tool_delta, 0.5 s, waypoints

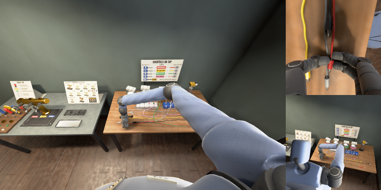R -183 967 532, 0 100 1, 0 1 -100, 5, tips 0 -21 157, 15 5 160, -15 8 160. Base. Camera 972, 0 70 72, 100 0 0

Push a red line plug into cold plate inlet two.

R501502473499500500495t500519492i500487492m500483491
